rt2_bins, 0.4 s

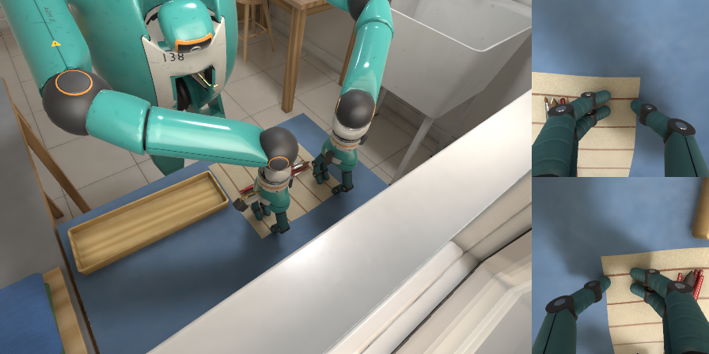R 508 -21 17, 0 0 -100, -100 0 0, 25, tips 0 -22 146, 12 21 146, -12 21 146. L 503 168 17, 0 1 -100, 100 1 0, 26, tips 0 22 146, 12 -21 147, -12 -21 147. Base. Camera 775 -249 615, -49 38 -78, 57 82 5

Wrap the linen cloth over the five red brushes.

0 124 128 128 128 128 128 229 128 134 128 128 122 128 128 122 128 125 128 128 128 128 128 232 128 121 128 128 135 128 128 134 128 128 128 128
